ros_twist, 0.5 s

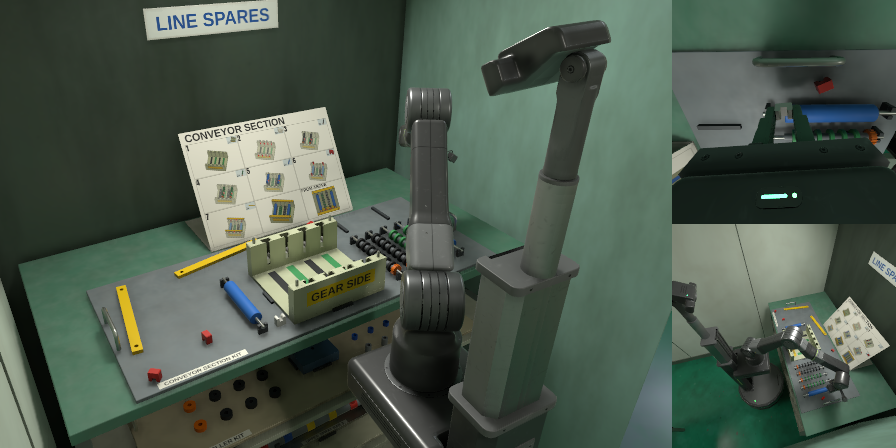R 582 -384 82, 0 1 -100, -99 -16 -1, 23. Base. Camera -639 606 873, 76 -42 -49, -48 -88 1

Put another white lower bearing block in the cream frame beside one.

twist: {linear: {x: -0.095, y: 0.194, z: 0.072}, angular: {x: 0.11, y: 0.03, z: 0.67}}
gripper: {position: 0.000}
cmd_vel: {linear: {x: 0.000, y: 0.000}, angular: {z: 0.000}}
